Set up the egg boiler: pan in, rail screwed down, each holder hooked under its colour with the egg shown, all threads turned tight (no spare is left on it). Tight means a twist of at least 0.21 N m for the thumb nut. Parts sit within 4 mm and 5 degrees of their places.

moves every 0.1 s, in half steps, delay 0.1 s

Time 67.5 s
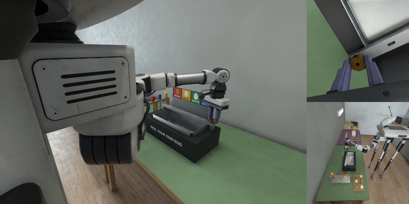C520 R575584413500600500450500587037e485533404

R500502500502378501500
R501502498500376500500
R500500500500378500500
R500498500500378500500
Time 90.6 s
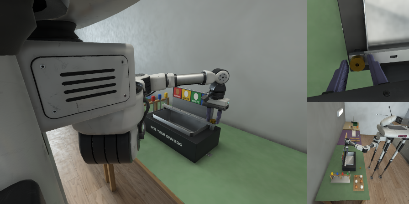C520 R575585413500600500425499567038e486533404

R500500500500440500500
R500498500500438500500
R500498500500456500500
R500500500500480500500
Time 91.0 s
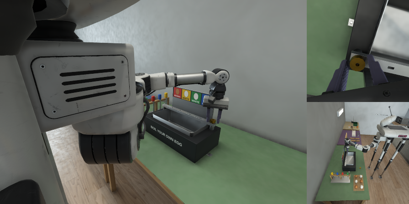C520 R575585413500600500406499533038e486532404

hold
R500500500500500500483
hold
hold
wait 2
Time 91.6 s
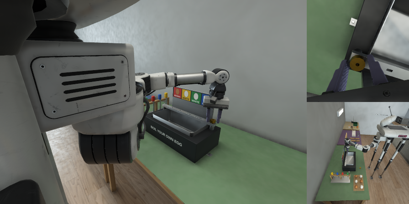C520 R575585413500600500405500531032e486532404

hold
hold
R500500500500516500500
R500500500500538500490
